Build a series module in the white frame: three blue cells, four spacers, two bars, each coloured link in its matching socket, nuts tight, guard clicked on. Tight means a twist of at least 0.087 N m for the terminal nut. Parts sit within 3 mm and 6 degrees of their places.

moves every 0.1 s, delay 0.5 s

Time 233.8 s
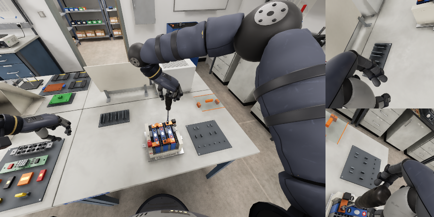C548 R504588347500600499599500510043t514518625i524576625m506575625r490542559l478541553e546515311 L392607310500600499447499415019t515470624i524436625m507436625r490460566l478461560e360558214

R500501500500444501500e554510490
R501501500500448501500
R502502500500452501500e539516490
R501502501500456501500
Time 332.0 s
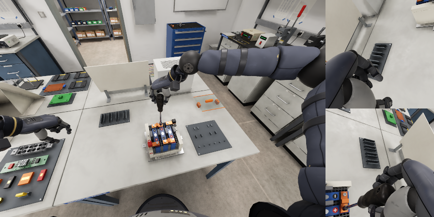C548 R494592345501600500410500543026t515526624i524567625m506566625r490541557l478541552e590531308 L392607309500600500447500415019t515477625i516430625m506457574r490460566l479461559e360559213

R499500500501553500500
R499500500501556500500e449491511
R499500500500557500500
R500500500500558499500e447499507
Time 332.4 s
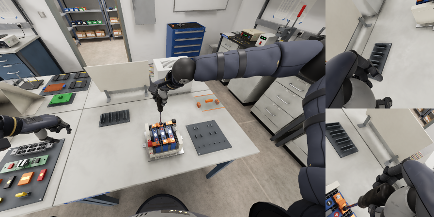C548 R494592345501600500445500583026t515526624i524567625m506566625r490542556l478542551e586526309 L392607309500600500447500415019t515477625i516430625m506457574r490460566l479461559e360559213

R500500500499558499500
R501500499499558500500e453501500
R501500499500558500500e457499497
R499500499500558500500e468520503
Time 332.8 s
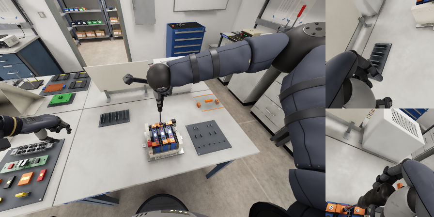C548 R494592346500600501522499598026t515526624i524567625m506566625r490542556l478542551e570523313 L392607309500600500447500415019t515477625i516430625m506457574r490460566l479461559e360559213

R499500499499549500500
R501500500499534500500e486509500
R502500501500523500500e487496497
R501501499500520500500e484482491
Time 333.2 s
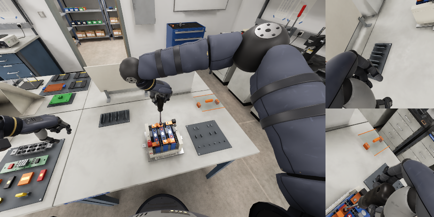C548 R494592345500600501589500546026t515526624i524567625m506566625r490542556l478542551e549524315 L392607309500600500447500415019t515477625i516430625m506457574r490460566l479461559e360559213

R500500498500520500500e476470484
R499500499500519500500e473472481
R499500501500512501500e482484487
R500500502500504501500
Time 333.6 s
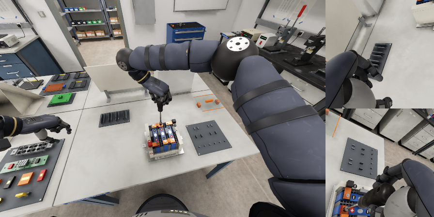C548 R494592345501600500599499483026t515526624i524567625m506566625r490542556l478542551e538530315 L392607309500600500447500415019t515477625i516430625m506457574r490460566l479461559e360559212

R502500501500501500500
hold
Rt501514497i499493499m500493498r500501500
R499500499500499500500t500505499i500497499m500497499
